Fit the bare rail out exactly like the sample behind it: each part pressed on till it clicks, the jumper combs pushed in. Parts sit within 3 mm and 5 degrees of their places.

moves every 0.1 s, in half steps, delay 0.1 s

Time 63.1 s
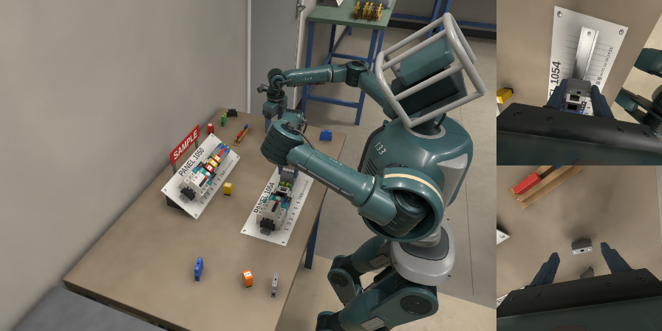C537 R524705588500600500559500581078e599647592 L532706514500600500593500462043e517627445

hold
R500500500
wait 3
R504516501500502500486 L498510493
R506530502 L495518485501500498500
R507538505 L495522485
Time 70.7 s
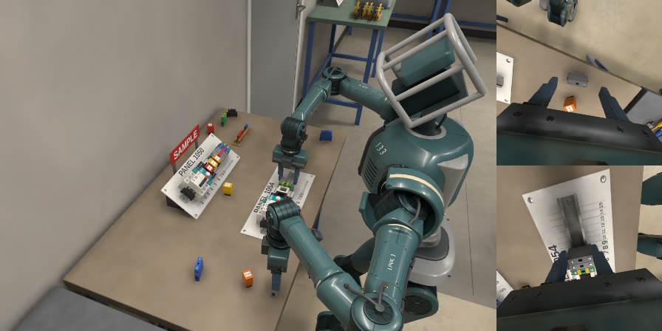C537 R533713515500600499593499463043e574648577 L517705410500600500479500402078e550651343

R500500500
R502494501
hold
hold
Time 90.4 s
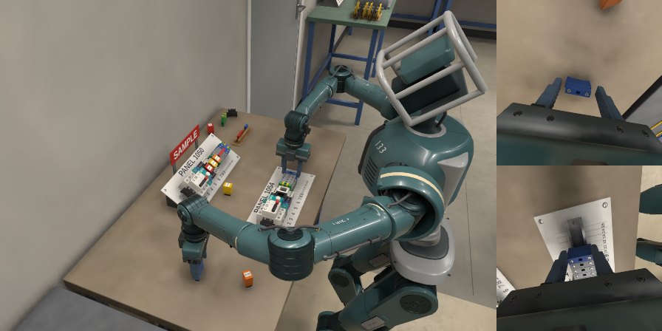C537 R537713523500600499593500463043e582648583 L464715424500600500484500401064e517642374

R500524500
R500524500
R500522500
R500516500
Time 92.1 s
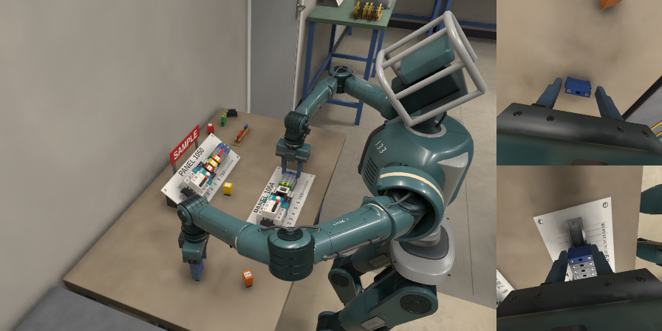C537 R537713523500600499593500463047e581649583 L464715424500600500484500401059e517642374

hold
hold
hold
R503492503
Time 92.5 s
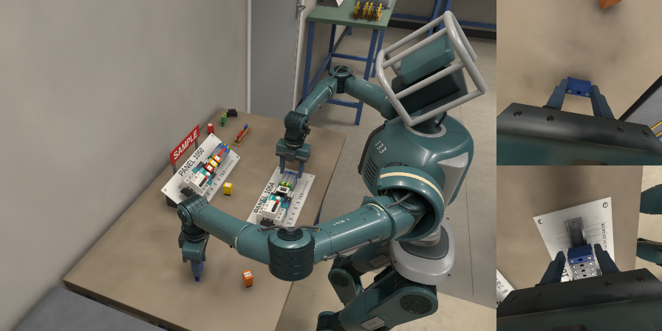C537 R537713523500600499593500463055e581649583 L464715424500600500484500401043e517642374

R506474513
R514456532
R529448563
R542450591
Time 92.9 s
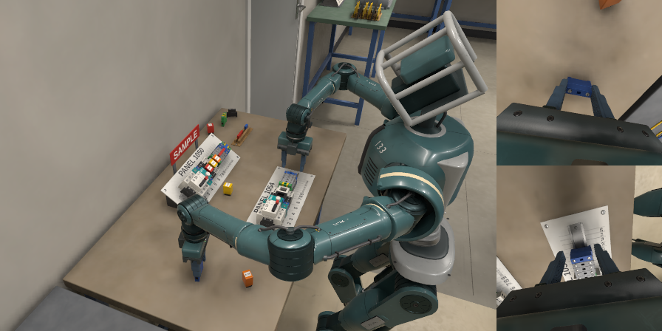C537 R539706528500600499593500463055e585646585 L464715424500600500484500401043e517642374

R549454608
R551460613
R551464613501500498500
R553466614
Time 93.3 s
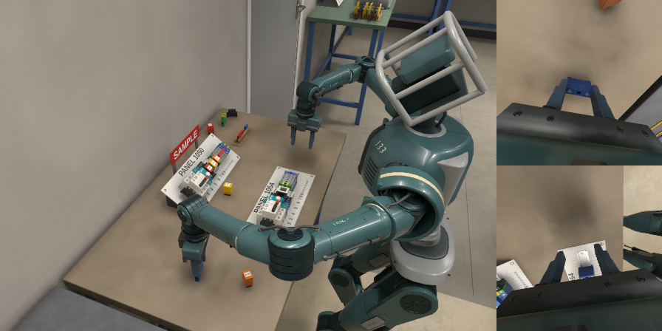C537 R549697550499600499593500463055e606644594 L464715424500600500484500401043e517642374

R553468614
R552470612
R546478603
R538486585
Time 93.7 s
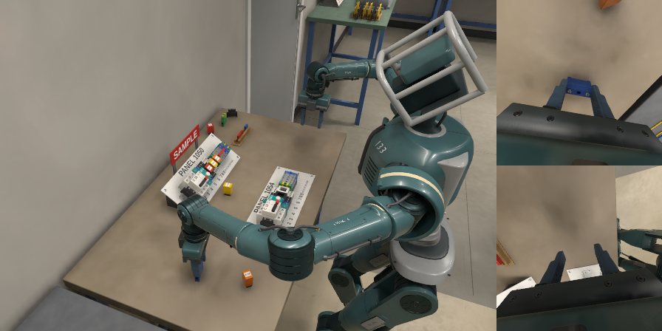C537 R560691574499600499593500463055e628645597 L464715424500600500484500401043e517642374

R526498558
R514506532 L500492500
L500472500
R501502503 L504442506500498500500
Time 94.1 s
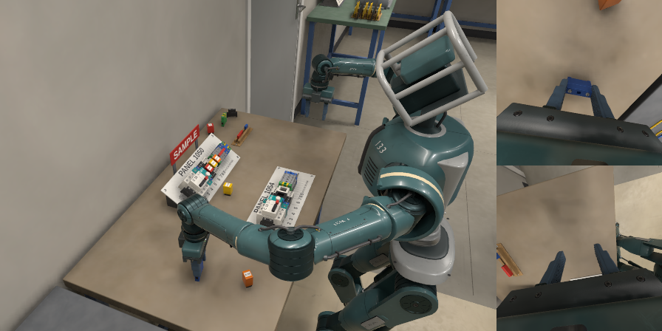C537 R564690585500600500593500463055e637647596 L464714424500600500484500401043e517642374

L510410519500494500500
L523394536500488500500
L541402559500478500500
L557424579498470499500e494458530
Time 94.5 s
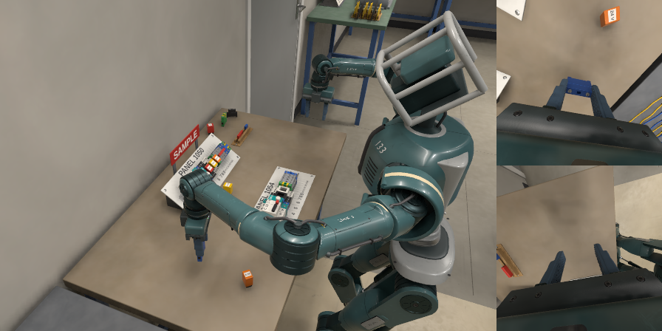C537 R564690585500600500593500463055e637647596 L467695429500600500490500400043e518636374

L566452595498466499500e490460539
L574476602500464500500e485468548
L577492608502460501500e483476555
L577498608502460501500e482478564
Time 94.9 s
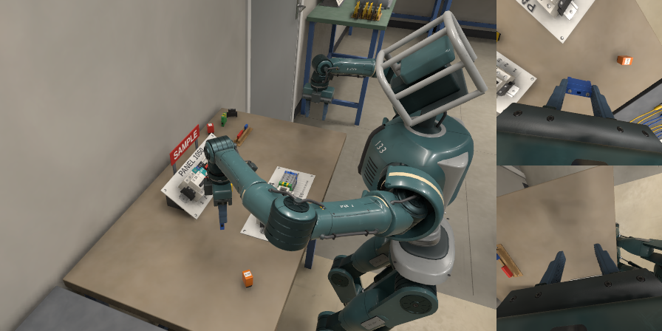C537 R564690585500600500593500463055e637647596 L482686449499600499515499401043e516628381

L577500608501460498500e484474577
L577500608501460498500
L575500607500460500500
L577500608502460501500
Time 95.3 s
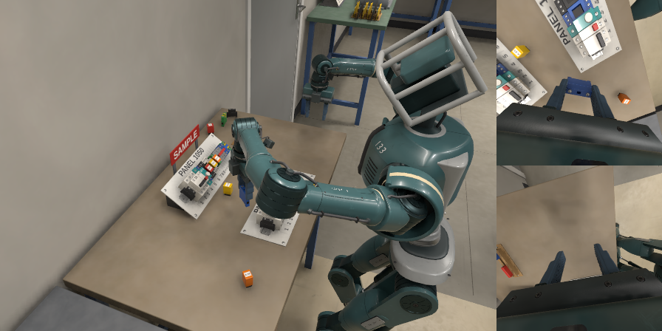C537 R564690585500600500593500463055e637647596 L498686472500600499543499410043e513623397

L577500608502460501500e503476599
L577500608502460501500
L575498607502460501500
L575500605500460500500
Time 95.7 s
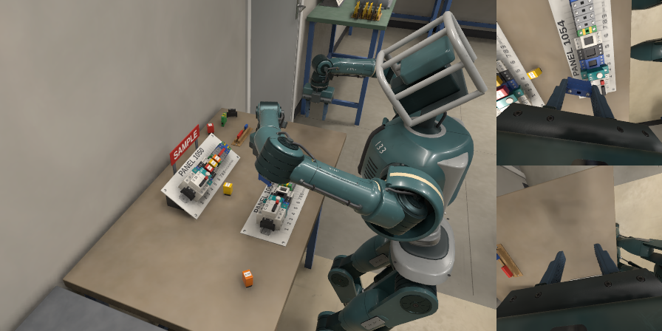C537 R564690585500600500593500463055e637647596 L512687492500600499564500424043e513618418

L575504607500460500500
L575514605502462501500e540498609
L573534600502464501500e544508604
L562556588502468501500
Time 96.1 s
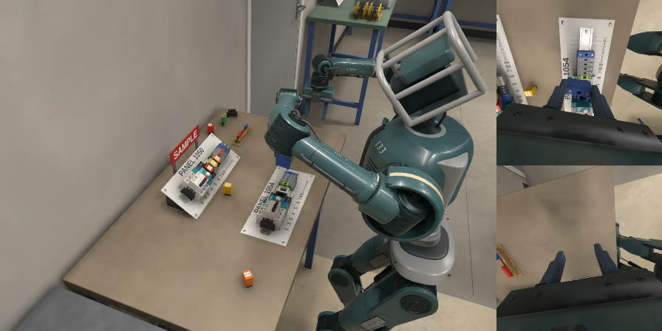C537 R564690585500600500593500463055e637647596 L530689516500600499585499448043e519617441

L545576565502476501500
L525580538502484501500
L509562516
L502538505
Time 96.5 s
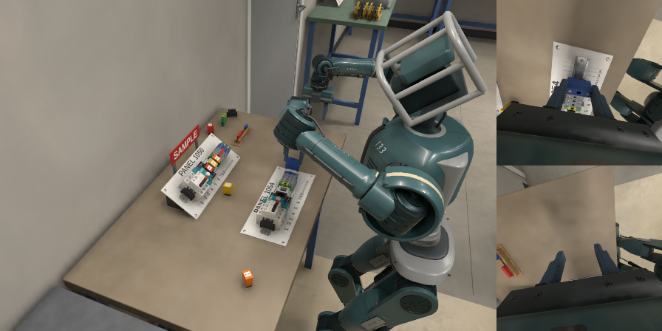C537 R564690585500600500593500463055e637647596 L538703529500600499592499462043e526624458

hold
L499504497
hold
hold
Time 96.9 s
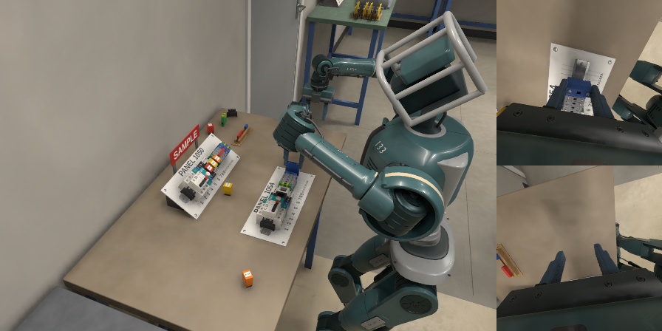C537 R564690585500600500593500463055e637647596 L538707529500600500592500462043e526627459

L500500500
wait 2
L498508495
L494518487
L494524487
L497522490
